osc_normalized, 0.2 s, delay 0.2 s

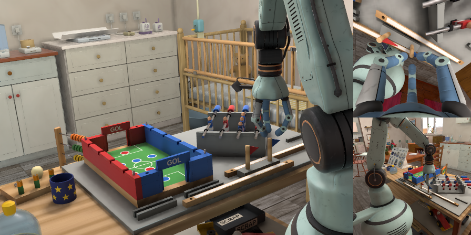R -148 -341 119, 0 1 -100, -99 -11 0, 24, tips 0 -20 147, 17 10 146, -17 10 146. Base. Camera 519 505 489, -41 -87 -29, -89 44 -7

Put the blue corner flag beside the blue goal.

[0.000, -0.001, -0.065, 0.000, 0.000, 0.000, 0.67, 0.000, 0.000, 0.000, 0.000, 0.000, 0.000, 0.000, 0.000, 0.000, 0.000, 0.000, 0.000]
